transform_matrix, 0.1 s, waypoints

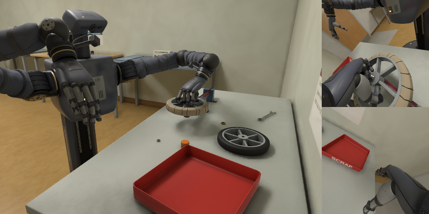R 530 -210 222, 0 0 -100, 100 0 0, 96, tips 15 -12 123, 21 106 124, 4 106 125, -13 107 122, -28 104 102. L 444 288 92, 0 -6 -100, 12 99 -6, 29, tips 16 -16 107, 16 -77 108, 6 -44 74, -10 -40 66, -21 -39 59. Base. Camera 1069 -427 434, -70 62 -35, 66 75 0
right matrix: 0.000 1.000 0.000 0.530 1.000 0.000 0.000 -0.210 0.000 0.000 -1.000 0.222; gripper: 0.096; thumb: 0.015 -0.012 0.123; index: 0.021 0.106 0.124; middle: 0.004 0.106 0.125; ring: -0.013 0.107 0.122; little: -0.028 0.104 0.102
left matrix: -0.993 0.115 -0.003 0.444 0.115 0.992 -0.057 0.288 -0.004 -0.057 -0.998 0.092; gripper: 0.029; thumb: 0.016 -0.016 0.107; index: 0.016 -0.077 0.108; middle: 0.006 -0.044 0.074; ring: -0.010 -0.040 0.066; little: -0.021 -0.039 0.059
base: 0.000 0.000 0.000

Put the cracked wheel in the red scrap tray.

right matrix: -0.007 1.000 0.007 0.531 1.000 0.007 -0.002 -0.209 -0.002 0.007 -1.000 0.222
left matrix: -0.993 0.115 -0.002 0.444 0.115 0.992 -0.057 0.288 -0.005 -0.057 -0.998 0.093; gripper: 0.021; thumb: 0.017 -0.021 0.107; index: 0.017 -0.072 0.108; middle: 0.007 -0.044 0.074
